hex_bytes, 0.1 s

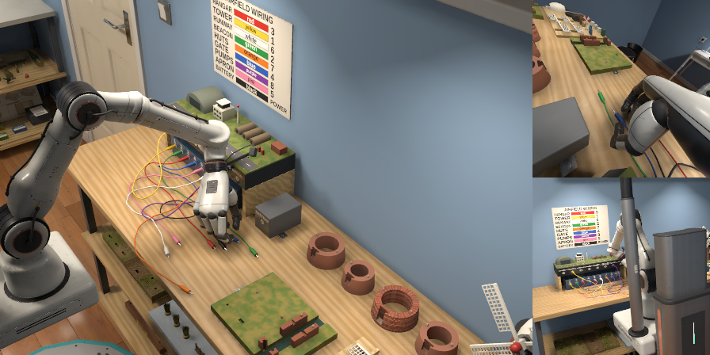R -90 1166 1325, 29 95 -8, -26 -1 -97, 15, tips 24 41 155, 24 93 157, 9 62 105, -14 57 94, -31 56 84. Base. Camera 1181, 0 59 81, 100 0 0

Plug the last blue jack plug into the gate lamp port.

7FE81380B8037F67E5E6E80681980080A7E6802800800800800800800800800800800800800
